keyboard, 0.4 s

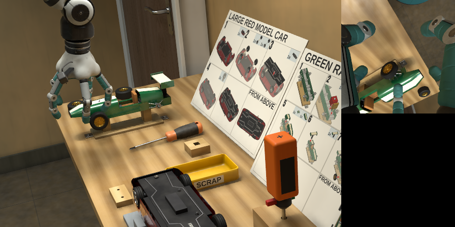R -283 490 1299, -16 98 8, -39 -14 91, 107, tips 0 -61 146, 57 -19 146, 36 50 146, -36 50 146, -57 -19 147. Base. Camera 628, -4 38 92, 99 11 0

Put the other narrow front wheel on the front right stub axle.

> d19 r20 w85 k7 q18 l22 x1
